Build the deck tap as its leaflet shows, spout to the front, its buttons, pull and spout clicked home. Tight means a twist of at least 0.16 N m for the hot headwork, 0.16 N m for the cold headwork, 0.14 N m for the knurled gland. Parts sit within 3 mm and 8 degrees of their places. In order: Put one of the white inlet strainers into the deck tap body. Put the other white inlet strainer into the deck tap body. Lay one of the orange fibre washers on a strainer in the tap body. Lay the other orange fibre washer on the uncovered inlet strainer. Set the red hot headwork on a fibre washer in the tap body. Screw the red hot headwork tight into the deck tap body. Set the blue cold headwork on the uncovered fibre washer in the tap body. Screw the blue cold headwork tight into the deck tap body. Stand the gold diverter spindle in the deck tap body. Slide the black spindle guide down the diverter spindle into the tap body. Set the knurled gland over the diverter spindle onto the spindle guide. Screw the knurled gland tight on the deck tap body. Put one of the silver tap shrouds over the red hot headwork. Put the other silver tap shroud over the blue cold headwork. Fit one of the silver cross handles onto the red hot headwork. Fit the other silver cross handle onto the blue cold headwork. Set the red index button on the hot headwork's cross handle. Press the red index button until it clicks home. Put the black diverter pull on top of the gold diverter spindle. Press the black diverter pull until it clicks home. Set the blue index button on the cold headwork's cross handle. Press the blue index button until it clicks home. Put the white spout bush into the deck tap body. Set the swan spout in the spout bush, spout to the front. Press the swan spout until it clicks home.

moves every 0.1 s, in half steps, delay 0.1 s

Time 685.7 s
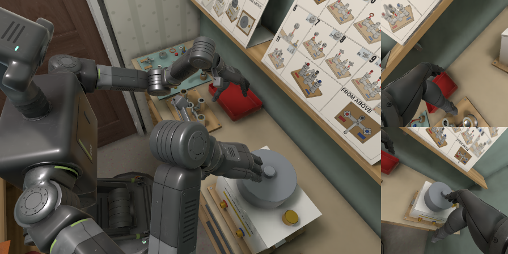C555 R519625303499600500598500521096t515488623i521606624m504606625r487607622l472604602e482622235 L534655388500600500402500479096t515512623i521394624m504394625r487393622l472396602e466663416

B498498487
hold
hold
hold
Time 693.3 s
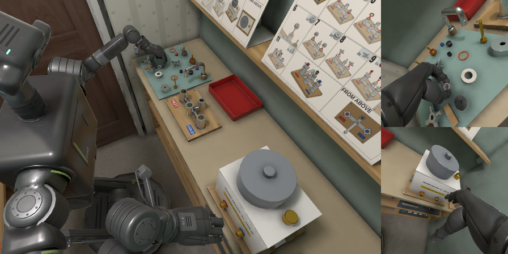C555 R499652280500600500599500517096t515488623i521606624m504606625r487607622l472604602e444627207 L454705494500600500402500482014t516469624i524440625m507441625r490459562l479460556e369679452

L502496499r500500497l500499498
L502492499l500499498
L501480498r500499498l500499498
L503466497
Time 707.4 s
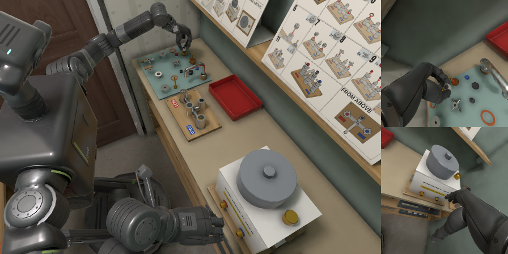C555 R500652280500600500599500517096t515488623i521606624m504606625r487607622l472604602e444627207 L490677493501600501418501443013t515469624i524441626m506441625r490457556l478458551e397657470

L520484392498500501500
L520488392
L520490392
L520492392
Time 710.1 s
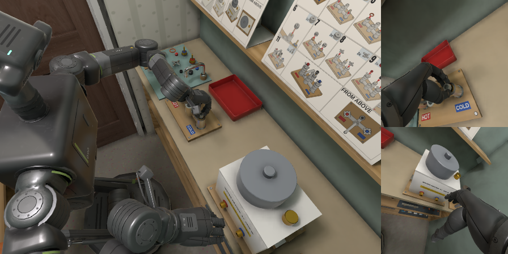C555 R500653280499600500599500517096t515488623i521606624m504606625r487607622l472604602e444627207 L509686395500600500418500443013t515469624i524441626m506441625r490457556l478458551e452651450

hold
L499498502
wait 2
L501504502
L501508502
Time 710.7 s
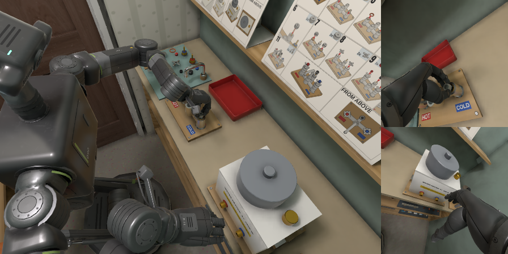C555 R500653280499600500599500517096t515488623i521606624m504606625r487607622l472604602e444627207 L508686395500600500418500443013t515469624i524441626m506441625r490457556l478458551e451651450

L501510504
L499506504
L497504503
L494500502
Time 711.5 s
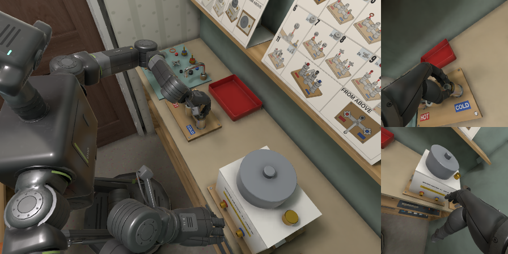C555 R500653280499600500599500517096t515488623i521606624m504606625r487607622l472604602e444627207 L508688395500600500418500443013t515469624i524441626m506441625r490457556l478458551e451652450

L503500503
L500500506
L495500506
L495500504m500505499
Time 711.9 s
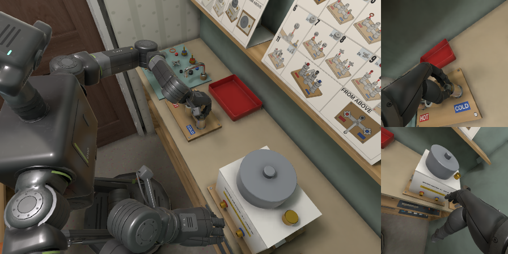C555 R500653280499600500599500517096t515488623i521606624m504606625r487607622l472604602e444627207 L509688395500600500417500444013t515469624i524442625m506441625r490457556l478458551e451652450

L496500499
L498500499
L501500498t501492498i499505498m500503498
L502500499t501491498m500504498
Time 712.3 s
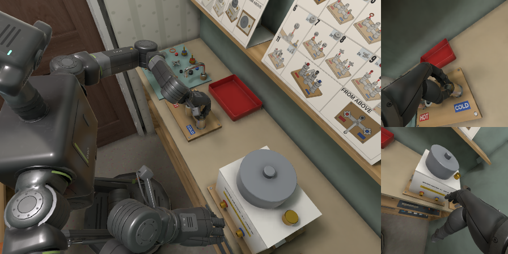C555 R500653280499600500599500517096t515488623i521606624m504606625r487607622l472604602e444627207 L508688395500600500418500443013t515469624i524441625m506441626r490457556l478458551e451653450

L501500502
L499502504t501490497
hold
L497500503t502489497
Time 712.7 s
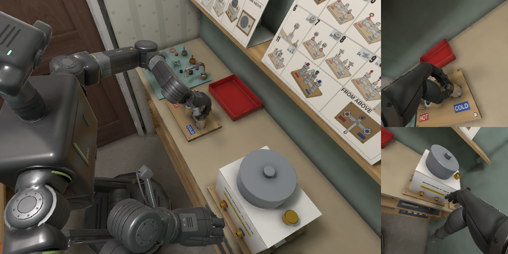C555 R500653280499600500599500517096t515488623i521606624m504606625r487607622l472604602e444627207 L509689395500600500418500443013t514470624i524442625m506441625r490457556l478458551e451653450

Lt502488496i498506498
Lm500505498
Lt502488497
L498496501
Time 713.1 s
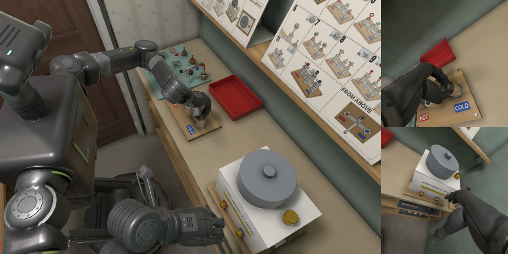C555 R500653280499600500599500517096t515488623i521606624m504606625r487607622l472604602e444627207 L509688395500600500417500443013t515469624i524441625m506441625r490457556l478458551e451653450

L498486501
L500482500
hold
hold
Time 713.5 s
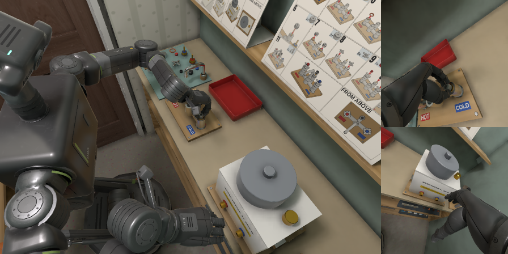C555 R500653280499600500599500517096t515488623i521606624m504606625r487607622l472604602e444627207 L509687395500600500418500443013t515469624i523441625m507441625r490457556l478458551e451652450

L499498502
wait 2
L499502502
L499504504
L500506506
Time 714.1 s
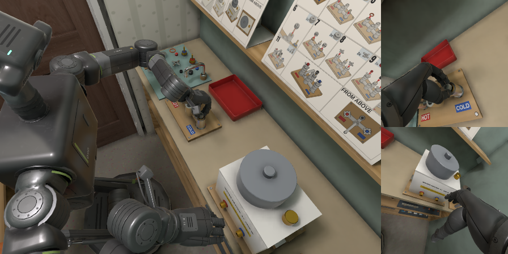C555 R500653280499600500599500517096t515488623i521606624m504606625r487607622l472604602e444627207 L509687395500600500418500443013t515469624i523441625m507441625r490457556l478458551e451652450

L500504506
L497504503
L494502502
L495500497
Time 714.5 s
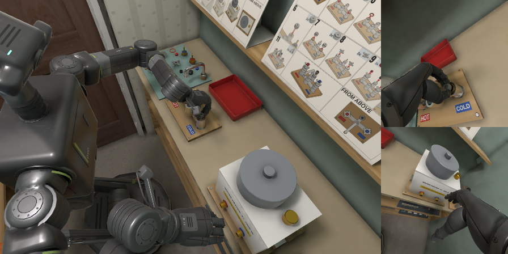C555 R500653280499600500599500517096t515488623i521606624m504606625r487607622l472604602e444627207 L509688396500600500418500443013t515469624i523441625m507441625r490457556l478458551e450652451

L497500497
L501502498
L504502501
L503502503
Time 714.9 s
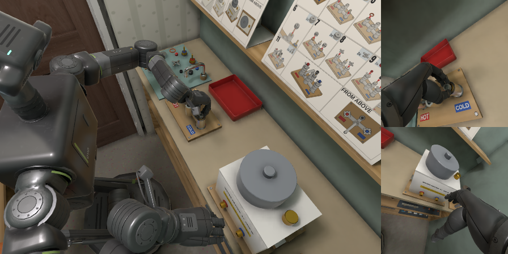C555 R500653280500600500599500517096t515488623i521606624m504606625r487607622l472604602e444627207 L509688395500600500418500443013t515469624i523441625m507441625r490457556l478458551e451653450

L500502506
L498502507
L495502506t500487497m500504499
L496504501
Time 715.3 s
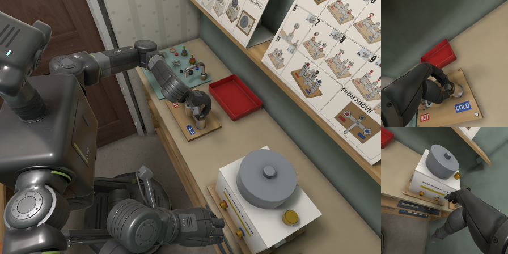C555 R500653280500600500599500517096t515488623i521606624m504606625r487607622l472604602e444627207 L508688396500600500417500444013t515469624i523441625m507442625r490457556l478458551e450653451

L498504499
L502504499
L502504501
hold
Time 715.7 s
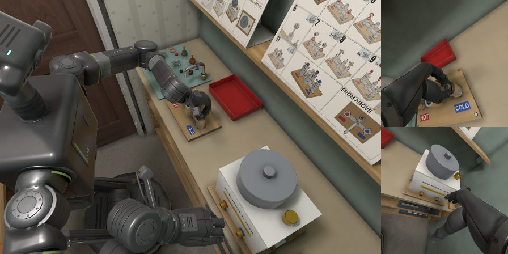C555 R500653280500600500599500517096t515488623i521606624m504606625r487607622l472604602e444627207 L509688395500600500418500443013t515470625i523442625m507441626r490457556l478458551e451653450

L499506504
hold
Lt501487496i499505498
hold
hold
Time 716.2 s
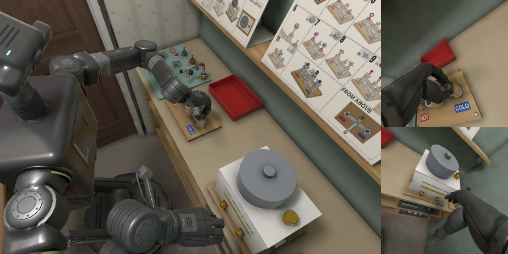C555 R500653280500600500599500517096t515488623i521606624m504606625r487607622l472604602e444627207 L509688395501600500417500444013t515470625i523442625m507442625r490457556l478458551e450653450

L499496504
L499488502e502488501
L499488502
hold
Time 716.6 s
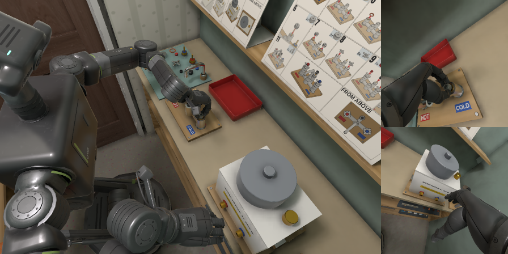C555 R500653280500600500599500517096t515488623i521606624m504606625r487607622l472604602e444627207 L509687396500600500418500443013t514469624i523441625m507441626r490457556l478458551e451652450

hold
hold
L498500501
L498504501
L501506502i499505499m499506497
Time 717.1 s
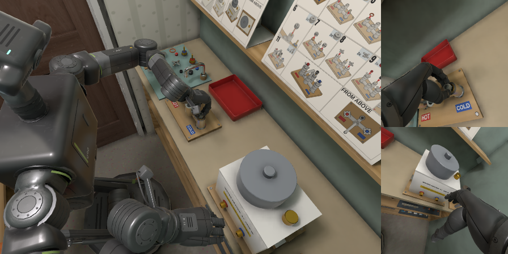C555 R500653280499600500599500517096t515488623i521606624m504606625r487607622l472604602e444627207 L509686396500600500418500443013t514469624i523441625m507441626r490457556l478458551e451651451

L501506504
L497504503
L494502502
L495502497
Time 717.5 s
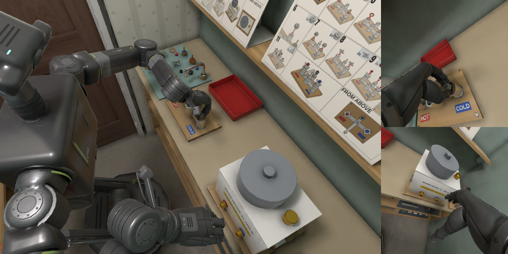C555 R500653280499600500599500517096t515488623i521606624m504606625r487607622l472604602e444627207 L509688396500600500418500443013t514469624i523441626m506441626r490457556l478458551e450652451

L497502497
L501502496
L504502499
L503502503
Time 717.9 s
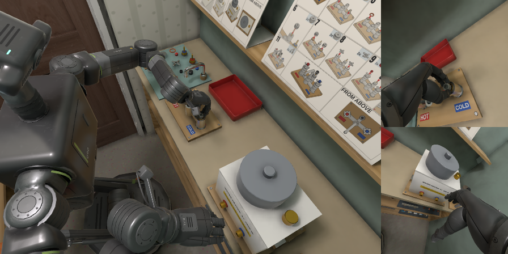C555 R500653280500600500599500517096t515488623i521606624m504606625r487607622l472604602e444627207 L508688395500600500418500443013t514469624i523441626m506441626r490457556l478458551e451652450

L500502508
L496502507
L495502504
L496504499
